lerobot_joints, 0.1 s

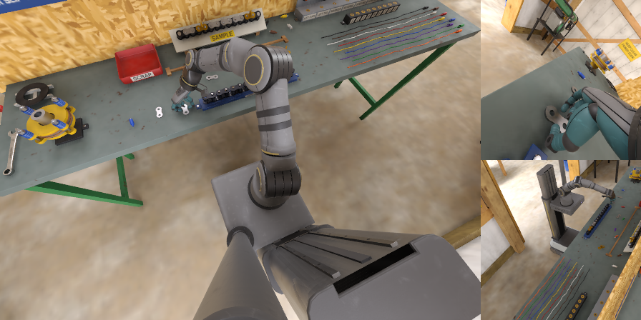R joints 16 45 36 85 16 49 -88, 509 189 1, 0 1 -100, 2 100 1, 16, tips 14 19 90, 14 59 92, 5 37 62. Torso joints 512. Base. Camera -8 138 578, 34 -14 -93, -37 -93 0
{"j1.pos": 15.6, "j2.pos": 44.7, "j3.pos": 36.3, "j4.pos": 85.1, "j5.pos": 15.7, "j6.pos": 49.4, "j7.pos": -88.2, "grip.pos": 20, "thumb_x.pos": 14.2, "thumb_y.pos": 19.2, "thumb_z.pos": 90.1, "index_x.pos": 14.0, "index_y.pos": 59.2, "index_z.pos": 91.7, "middle_x.pos": 5.3, "middle_y.pos": 36.5, "middle_z.pos": 62.2, "t1.pos": 511.6, "forward.pos": 0.0, "left.pos": 0.0, "turn_left.pos": 0.0}

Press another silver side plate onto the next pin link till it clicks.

{"j1.pos": 15.4, "j2.pos": 45.2, "j3.pos": 36.2, "j4.pos": 85.1, "j5.pos": 15.6, "j6.pos": 48.9, "j7.pos": -88.4, "grip.pos": 21, "thumb_x.pos": 14.1, "thumb_y.pos": 19.0, "thumb_z.pos": 90.1, "index_x.pos": 14.0, "index_y.pos": 59.3, "index_z.pos": 91.6, "middle_x.pos": 5.4, "middle_y.pos": 36.5, "middle_z.pos": 61.7, "t1.pos": 511.6, "forward.pos": -0.1, "left.pos": 0.2, "turn_left.pos": 0.0}
